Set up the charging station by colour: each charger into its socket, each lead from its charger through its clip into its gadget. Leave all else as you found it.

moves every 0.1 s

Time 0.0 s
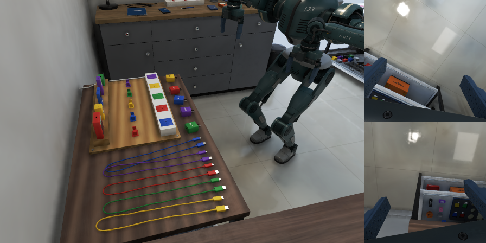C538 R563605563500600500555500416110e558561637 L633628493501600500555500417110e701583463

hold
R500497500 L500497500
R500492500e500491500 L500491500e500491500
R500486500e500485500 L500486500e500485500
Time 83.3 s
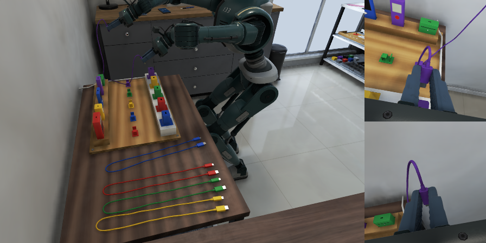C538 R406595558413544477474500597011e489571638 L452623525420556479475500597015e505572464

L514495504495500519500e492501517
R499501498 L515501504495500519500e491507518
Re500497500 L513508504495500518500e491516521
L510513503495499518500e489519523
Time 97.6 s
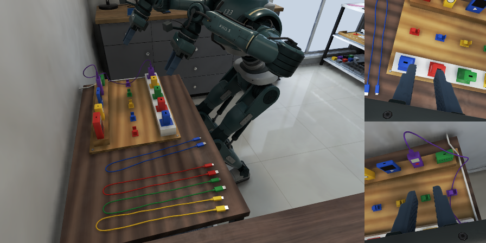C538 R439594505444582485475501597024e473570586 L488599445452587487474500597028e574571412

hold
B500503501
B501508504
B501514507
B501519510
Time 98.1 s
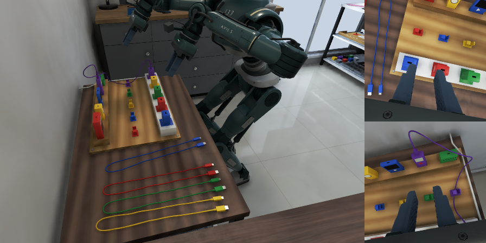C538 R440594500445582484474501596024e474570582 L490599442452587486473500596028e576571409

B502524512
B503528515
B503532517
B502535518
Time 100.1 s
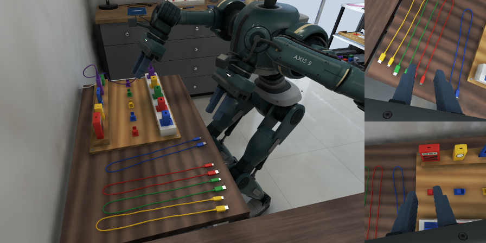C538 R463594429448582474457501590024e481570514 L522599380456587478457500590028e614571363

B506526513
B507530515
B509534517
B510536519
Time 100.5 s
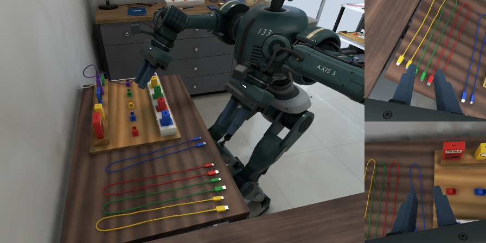C538 R469594410450582472453501588024e483570497 L531599364457587476453500588028e622571352

B510537520
B509537520
B509537519
B509535518
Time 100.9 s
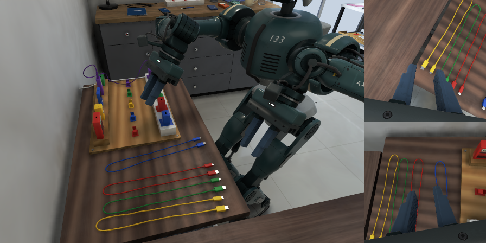C538 R478594387451582469448501585024e487570475 L542599345458587474448500585028e634571338

B509532517
B508529515
B506525513
B505520511
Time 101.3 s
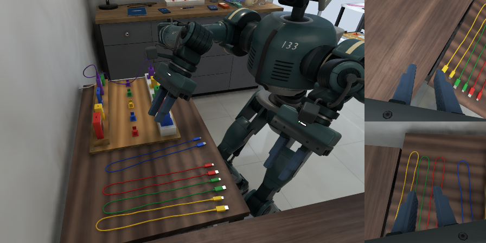C538 R484594371452582467445501583024e491570457 L550599331459587472444500583028e643571327

B504515508
B503509505
hold
hold
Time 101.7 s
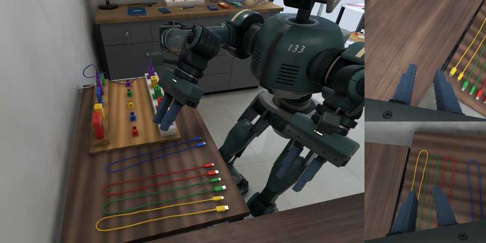C538 R488594363453582467443501582024e492570451 L555599324460587471442500582028e647571324

R501500503500500499500 L499501502500500499500
R506503514502503495500 L494510510502502495500
R512506528505505490500 L487519519505505491500
R516508539506506488500 L481526527506506489500
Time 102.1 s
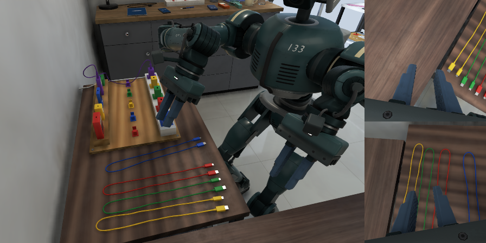C538 R490595367456584469445502584024e490570454 L553601328463589474444501583028e641571323

R519509544506506487500e488496526 L480530530505506488500
R520509546506507487500e488484532 L479532532505506488500
R520509547506507487500e490479534 L479531532506506489500
R520513546506507487500e491489532 L479531532506506489500
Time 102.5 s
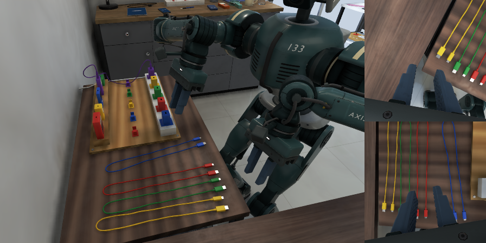C538 R498599388472594481455504589024e486566466 L543615342479597486453503588028e623571320

R520517545506507487500e492494532 L479531532506506489500
R518523543506507487500e492504531 L479531532506506489500
R517527540506506487500e493512528 L480532531506506489500
R516533536507506486500e493520526 L481534530505506489500
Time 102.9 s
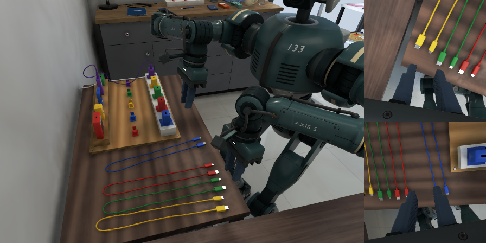C538 R506608406488599491464504593024e482568479 L534629355494600496461502592028e604574323

R514535533507507486500e495522523 L483535526505506489500
R512531527506507487500e497519519 L490533518505506490500
R509524520506506488500e498517515 L497527509504505492500
R505513510504503492500 L500515502
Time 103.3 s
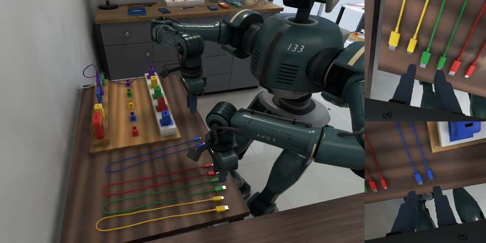C538 R510619417504600500472501596024e480576487 L530641362508600502469501595028e591580327

L500505500501500499500
R500499500500500500500 L500500500
R500499500
L500500500
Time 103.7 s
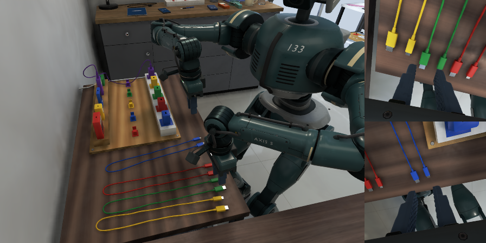C538 R511621419509600502474500597024e480577488 L530643363510599503469500595028e591581328

hold
L500500499
R500500499
hold
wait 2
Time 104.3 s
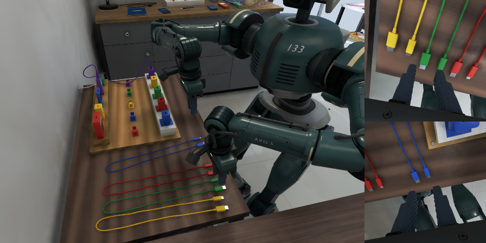C538 R511621418508600502474500597024e480577487 L530643363510599503469500595028e591581327

L500512500500503500496
L501524500500506500500
L501528500
L502523500
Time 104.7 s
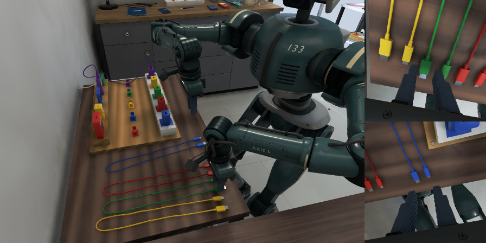C538 R511621418508600502474500597024e480577487 L530652362510599503474500597024e590585328

L502517501e499505501
L502513501
L500508500
L500506500
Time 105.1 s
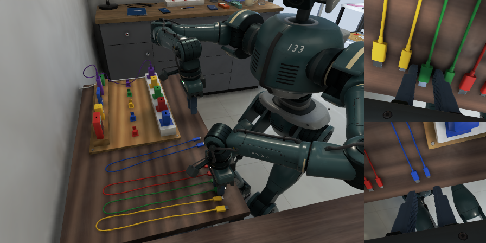C538 R511621418508600502474500597024e480577487 L531657363510599503474500597024e590587328

hold
L500502500
hold
L500502500500500500476
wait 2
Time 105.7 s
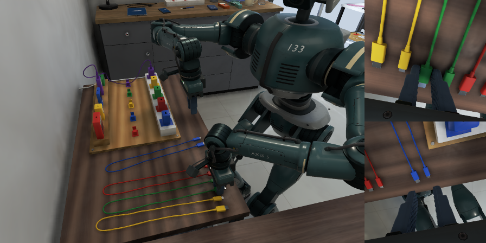C538 R511621419508600502474500597024e480577487 L530657363510599502474500597016e590587328

hold
hold
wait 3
L501486498500500501500
R500501497500500499500 L501471494499500503500
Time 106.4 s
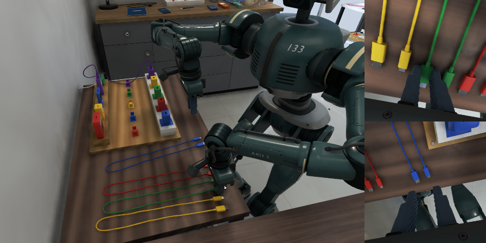C538 R511622418508600502474500597024e480577487 L531656363509600503474500597015e591586328

R503505485501500497500 L501460484499500505500
R506509471501500494500 L502461473499500504500
R508513459502500492500 L502465463499500504500
R508515454502500492500 L502471458499500504500e524484492
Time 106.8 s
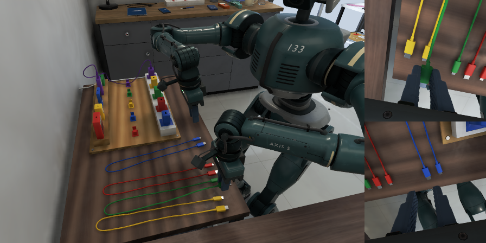C538 R513625408516599504474500597024e482580477 L531640353503600501475500597015e599579324

R509516451502500492500 L503473455499500504500
R509516451501500492500 L503474455499500504500
R509516451501500493500 L503475456498500504500
R509517451501500493500e523508454 L502475457498500504500
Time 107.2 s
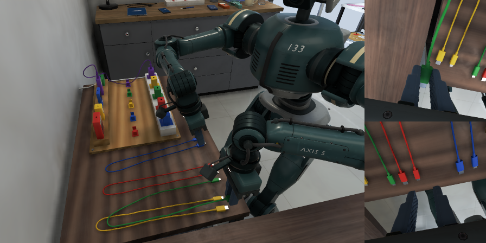C538 R516631390526596507474500597024e488584458 L533630336497600500475499597015e608575322

R511520453502500493500e527507456 L502479463499500504500
R511523458502500493500 L502484472499500504500
R512524472501500493500 L501491485
R510523487500501494500
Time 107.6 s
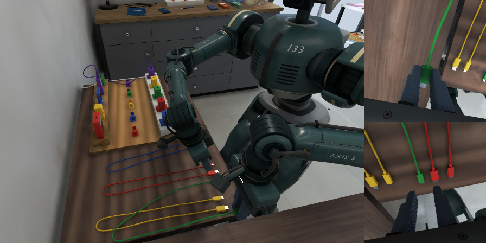C538 R521639372536593510474499597024e500589441 L534622322492600498475500597015e613573321

R506515496500501497500
hold
hold
hold
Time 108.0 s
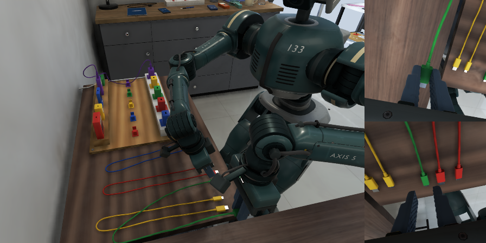C538 R524644370540591511474500597024e501591440 L534622322492600498475500597015e613573321

hold
hold
R503511500500500500496
R507522501500499500500
R510526502
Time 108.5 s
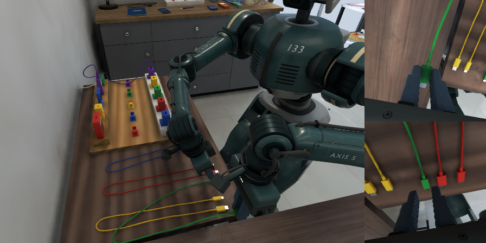C538 R525648370540591511474500597020e502594440 L534622322492600498475500597015e613573321

R509521502
R508516502
R506512501
R503508501
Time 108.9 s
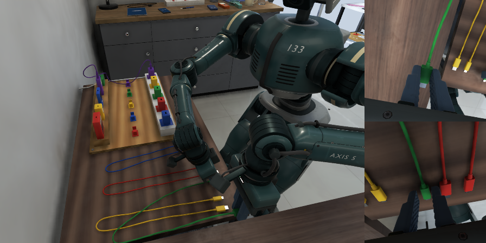C538 R528656371540591511474500596020e503598440 L534622322492600498475500597015e613573321

R501506500
hold
hold
hold
R500503500500500500479
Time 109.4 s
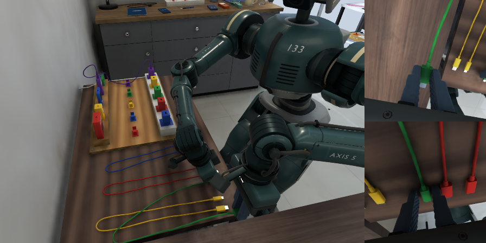C538 R529656371540591511474500596021e503599440 L534622322492600498475500597015e613573321

hold
hold
R500503499
hold
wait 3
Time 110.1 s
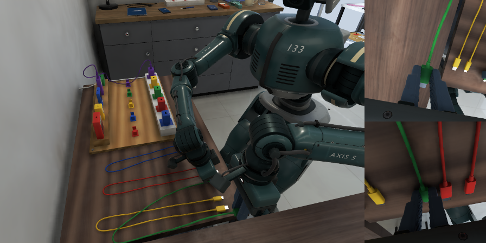C538 R529656371540591511474500596011e503599440 L534622322492600498475500597015e613573321

R499487499498499502500 L497491504499497502500
R497470498497498505500e491478504 L494481509498493504500
R494455500496496508500 L492472513498491505500
R491450502495495511500 L492470514498491505500
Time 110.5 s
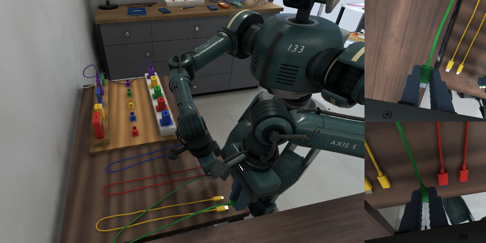C538 R528649371535593509472501596011e500591441 L532617324488599495468501595015e612571321

R486450506494494512500 L492470514498492504500e495484503
R483452510494494512500 L492469515498492504500
R477456515494494511500 L491468515498492505500
R473460518495494511500 L491469514498491505500
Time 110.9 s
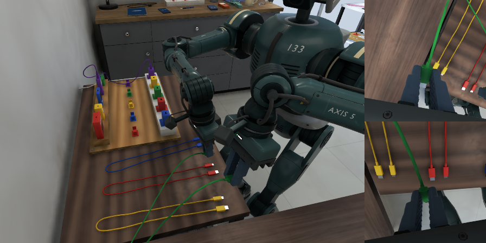C538 R520626375516599502462505592011e494579447 L528602331482598490456501590015e610565323

R470463520495494512500 L491469514497491505500
R469464522494494512500e486474529 L491470515497492504500
R469464522494494512500 L491469515498492504500
R469465522494495512500 L492470514498491505500
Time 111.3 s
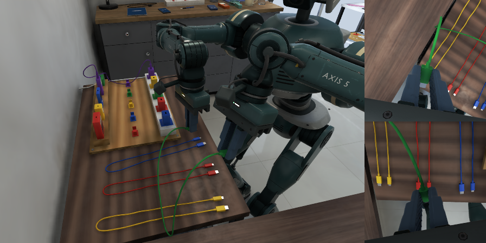C538 R509612382501600495454505589011e488568459 L525591336478596484446502584015e605558325

R470465522495495512500 L494475511498491505500
R469464522495494511500 L495482509498492504500
R469465522494494512500 L497490505499495503500
R469465522494494512500
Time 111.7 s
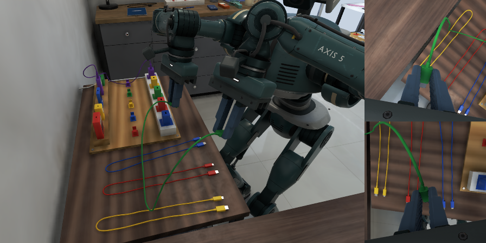C538 R494596392483597484445504584011e485562472 L522581341474594478436500577015e602554327

R469465522494494512500e497485533
R470466521495495512500 L500500500
R474471518494495512500
R481478514495495511500
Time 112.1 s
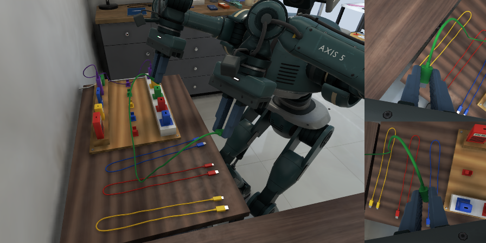C538 R482582401469591474438501579011e484557485 L522581341473594478436500577015e602554327

R489488508497496507500
hold
hold
hold
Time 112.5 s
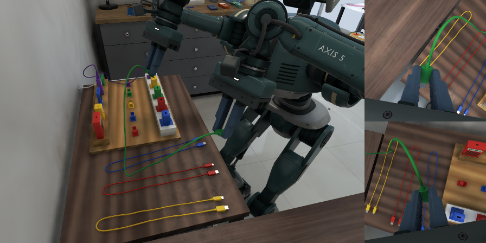C538 R479579403464588470435500576011e484556488 L522581341473594478436500577015e602554327

hold
hold
hold
hold
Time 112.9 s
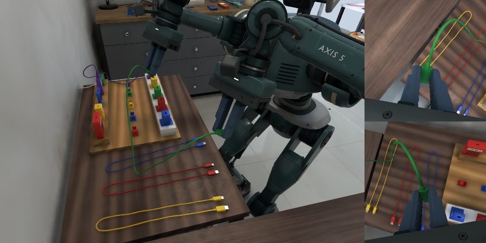C538 R479579403464588470435500576011e484556488 L522581341474594478436500577015e602554327

hold
B499497497
B498491491
B496484483
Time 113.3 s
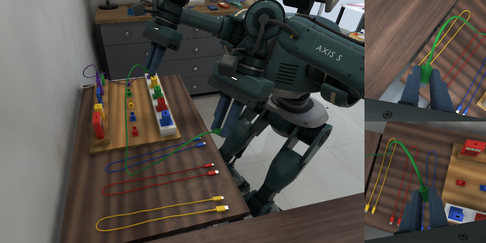C538 R478579405464589471436499577011e483556491 L520581343473594479437499577015e600554329

R499500501499500500500 B494477476
B493472471
B492468467
R500500501 B491466464
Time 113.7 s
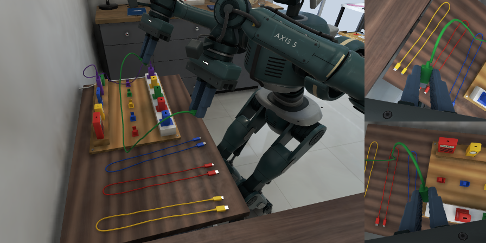C538 R470579426462588473443500582011e483556511 L508581361472594481443500582015e586554340

B490465463
B490466464
B491467466
B492471470
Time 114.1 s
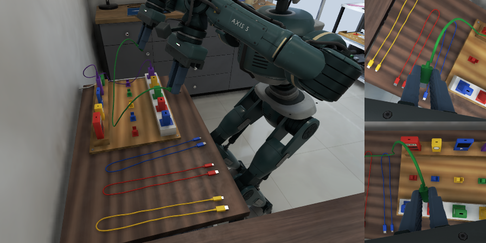C538 R464579455459588477452500587011e485557538 L494581385470594484452500588015e570554356

B494475474
B495481480
B497487486
B499494493
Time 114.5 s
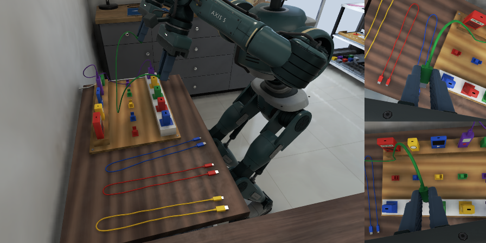C538 R461579472458588480457500590011e488557553 L487581401469594486458500591015e561554367

B500496496
B500493493
B500486485
B500478478
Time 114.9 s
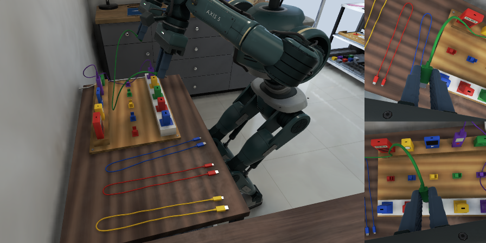C538 R460579477457588481459500591011e488556558 L484581406468594487460499592015e557554370

B500472473
B500469469
B500466466
B500465464
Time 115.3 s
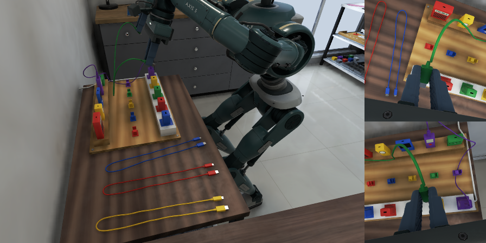C538 R455579501456588485467500595011e491556579 L473581428467594489468500595015e543554386

B500465464
B500466465
B500468468
B500473472
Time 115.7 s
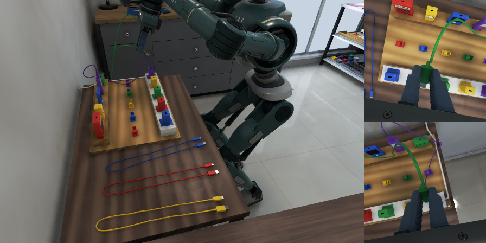C538 R453579529454588489477500597011e496557603 L463581454467594493478500597015e528554405

L500500499 B500478477
B500484484
B500491490
hold
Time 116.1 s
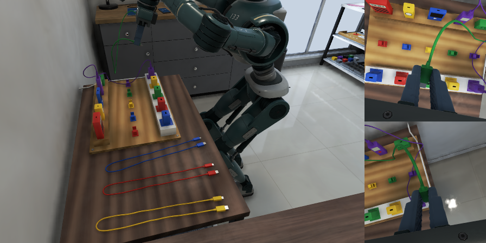C538 R452579542454588491482500598011e500557615 L459581467466594494483500598015e521554415

hold
hold
hold
hold
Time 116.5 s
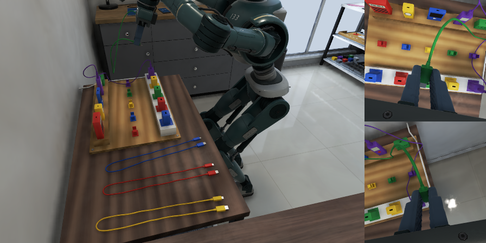C538 R452579542454588492482500598011e500556614 L459581467466594495483500599015e521554415

hold
hold
hold
hold
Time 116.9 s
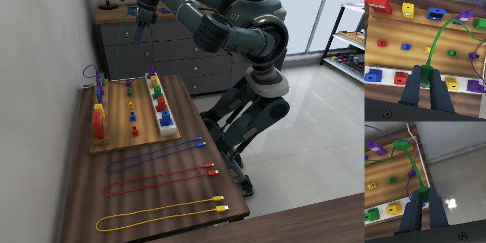C538 R452579543454588492482500598011e500556614 L459581467466594495483500599015e521554415

hold
hold
hold
R490500511499499505500 L496512509501499496500
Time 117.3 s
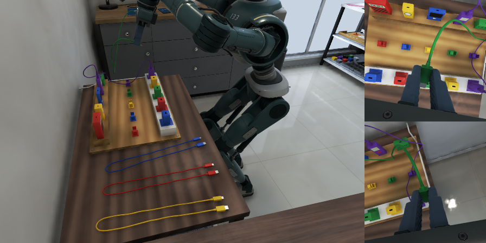C538 R452579543453588492482500598011e500556614 L458581468466594495483499599015e521554415

R479500522498498511500 L492525518502499493500
R470501531497497513500 L489534526501499491500
R468501533497497513500 L488537529501498491500
R467501535498497513500 L488539530502498491500
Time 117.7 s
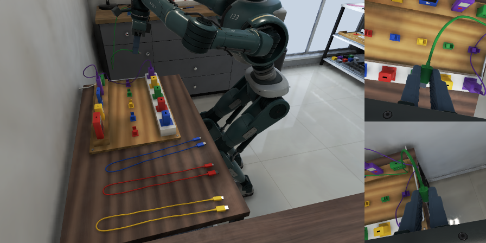C538 R440579555439578486478501598011e504562625 L454596478479598496480500598015e513558423

R468500535498497514500 L487540530502498491500
R473500529497498513500 L487539529502499492500e482515528
R480500521497498512500 L488539529502499492500e483516530
R489500511499498508500 L488540528502498491500e485517532
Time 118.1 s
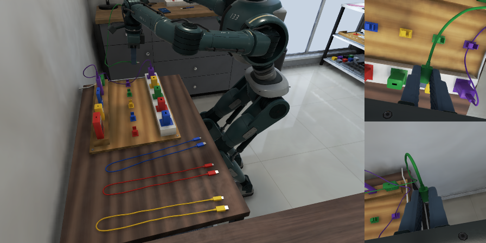C538 R430579565428567481475501597011e511569634 L449610489491600499479499598015e505565436

R496500504 L489542526502498491500
L491543522502498492500
L493546517502499492500
L495548511502499491500
